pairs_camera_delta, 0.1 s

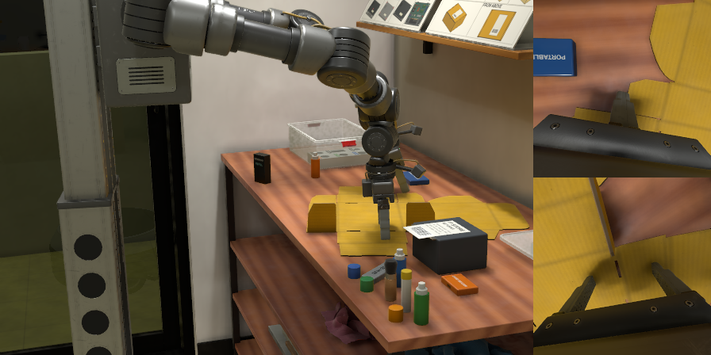R 271 113 1877, 8 96 26, -8 26 -96, 99. L 367 27 2165, 38 90 22, -8 27 -96, 0. Base. Camera 1406, -3 -96 -26

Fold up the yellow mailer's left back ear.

R: position x=+1 y=+13 z=+4 rotation rx=-0.4 ry=+0.1 rz=-0.3 grip=+1 | L: position x=+1 y=-13 z=-10 rotation rx=-0.5 ry=+0.1 rz=+0.4 | base forward=+0 left=+0 turn_left=+0.0
